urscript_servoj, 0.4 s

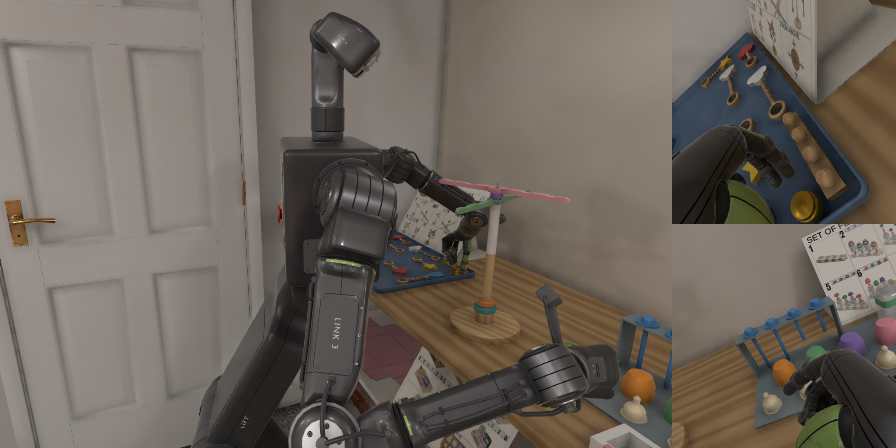R joints -17 29 23 120 81 -57 23, 397 -254 971, 19 85 -49, 98 -19 4, 47, tips 15 4 125, 16 89 126, 6 43 74, -10 40 66, -21 39 60. L joints 85 44 -121 61 71 -78 128, 524 494 856, 0 0 -100, 19 -98 0, 42, tips 15 -18 125, 24 -75 126, 6 -75 125, -10 -40 66, -21 -39 60. Torso joints 474. Base. Camera -79 -857 1383, 13 95 -27, 99 -14 0
servoj([-0.3026, 0.5112, 0.4026, 2.1012, 1.4135, -0.9988, 0.4058]) # right
rq_move(129) # right
set_thumb([0.015, 0.004, 0.125]) # right
set_index([0.016, 0.089, 0.126]) # right
set_middle([0.006, 0.043, 0.074]) # right
set_ring([-0.010, 0.040, 0.066]) # right
set_little([-0.021, 0.039, 0.060]) # right
servoj([1.4839, 0.7703, -2.1090, 1.0619, 1.2358, -1.3672, 2.2261]) # left
rq_move(144) # left
set_thumb([0.015, -0.018, 0.125]) # left
set_index([0.024, -0.075, 0.126]) # left
set_middle([0.006, -0.075, 0.125]) # left
set_ring([-0.010, -0.040, 0.066]) # left
set_little([-0.021, -0.039, 0.060]) # left
set_torso([0.474])
set_base([0.000, 0.000, 0.0000])

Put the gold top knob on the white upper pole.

rq_move(131) # right
set_thumb([0.016, 0.004, 0.125]) # right
set_index([0.015, 0.089, 0.126]) # right
set_ring([-0.010, 0.040, 0.065]) # right
servoj([1.4312, 0.7368, -2.0912, 0.9699, 1.2641, -1.3621, 2.2369]) # left
set_middle([0.005, -0.075, 0.125]) # left
set_base([0.000, 0.000, -0.0001])
